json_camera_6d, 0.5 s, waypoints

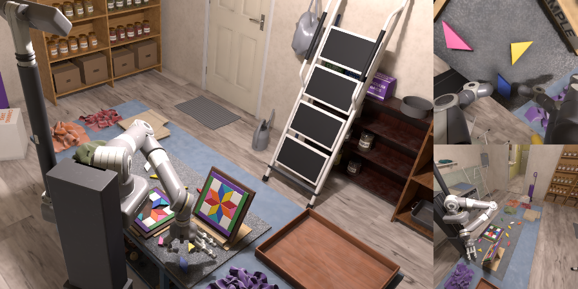R -135 450 1743, 0 82 57, 100 2 -2, 46, tips 0 -36 158, 30 125 157, 0 33 160, -30 125 157. Base. Camera 1435, 6 -82 -57
{"arm": {"position": [-0.135, 0.450, 1.743], "rotation": [0.031, -0.567, 0.823, 1.000, 0.021, -0.023], "gripper": 0.046, "thumb": [0.000, -0.036, 0.158], "index": [0.030, 0.125, 0.157], "middle": [0.000, 0.033, 0.160], "ring": [-0.030, 0.125, 0.157]}, "base": [0.000, 0.000, 0.000]}

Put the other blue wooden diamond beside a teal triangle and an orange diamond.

{"arm": {"position": [-0.137, 0.482, 1.729], "rotation": [0.033, -0.564, 0.825, 0.999, 0.018, -0.027], "gripper": 0.046, "thumb": [0.000, -0.037, 0.158], "index": [0.030, 0.124, 0.157], "middle": [0.000, 0.033, 0.160], "ring": [-0.030, 0.124, 0.157]}, "base": [0.000, 0.000, 0.000]}
